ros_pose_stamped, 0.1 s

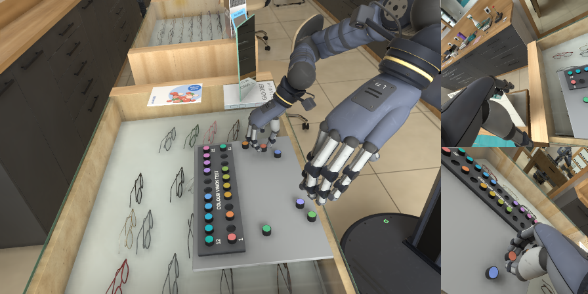R 469 -291 845, 2 -1 -100, 96 -28 2, 15, tips 15 31 124, 24 62 125, 6 61 125, -10 40 65, -21 39 59. L 600 112 1116, 0 0 -100, -100 0 0, 96, tips 15 12 123, 21 -106 124, 4 -106 125, -13 -107 122, -28 -104 102. Base. Camera 886 356 1435, -32 -73 -61, -88 46 -9
right_pose: {position: {x: 0.4690, y: -0.2911, z: 0.8446}, orientation: {x: 0.800, y: 0.599, z: 0.005, w: 0.009}}
right_gripper: {position: 0.0150}
right_thumb: {thumb_x: 0.0150, thumb_y: 0.0315, thumb_z: 0.1244}
right_index: {index_x: 0.0238, index_y: 0.0619, index_z: 0.1253}
right_middle: {middle_x: 0.0062, middle_y: 0.0609, middle_z: 0.1253}
right_ring: {ring_x: -0.0099, ring_y: 0.0401, ring_z: 0.0649}
right_little: {little_x: -0.0213, little_y: 0.0392, little_z: 0.0589}
left_pose: {position: {x: 0.6004, y: 0.1122, z: 1.1157}, orientation: {x: 0.708, y: -0.707, z: 0.000, w: 0.000}}
left_gripper: {position: 0.0960}
left_thumb: {thumb_x: 0.0151, thumb_y: 0.0120, thumb_z: 0.1231}
left_index: {index_x: 0.0211, index_y: -0.1057, index_z: 0.1242}
left_middle: {middle_x: 0.0040, middle_y: -0.1062, middle_z: 0.1253}
left_ring: {ring_x: -0.0125, ring_y: -0.1069, ring_z: 0.1215}
left_little: {little_x: -0.0281, little_y: -0.1044, little_z: 0.1022}
base: {forward: 0.0000, left: 0.0000, turn_left: 0.000}

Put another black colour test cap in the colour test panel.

right_pose: {position: {x: 0.4844, y: -0.2773, z: 0.8606}, orientation: {x: 0.796, y: 0.605, z: 0.005, w: 0.008}}
right_gripper: {position: 0.0004}
right_thumb: {thumb_x: 0.0158, thumb_y: 0.0362, thumb_z: 0.1231}
right_index: {index_x: 0.0236, index_y: 0.0598, index_z: 0.1250}
right_middle: {middle_x: 0.0057, middle_y: 0.0589, middle_z: 0.1244}
right_ring: {ring_x: -0.0099, ring_y: 0.0401, ring_z: 0.0621}
right_little: {little_x: -0.0211, little_y: 0.0392, little_z: 0.0565}
base: {forward: 0.0001, left: 0.0000, turn_left: 0.000}
